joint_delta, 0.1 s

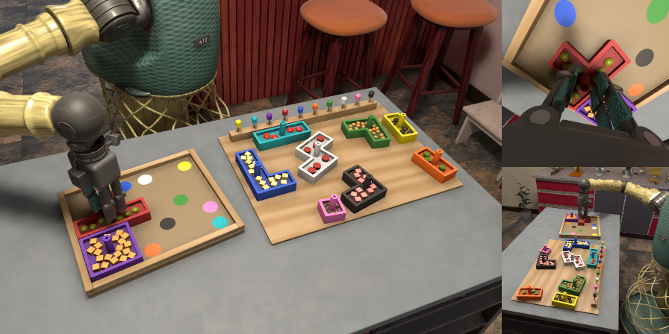R joints 142 96 47 122 -89 -100 -70, 508 -548 73, 0 0 -100, 99 15 0, 32. Torso joints 559. Base. Camera 1127 -778 748, -49 53 -69, 73 69 2

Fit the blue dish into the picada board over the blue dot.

R503498504500505494501500 B500500500
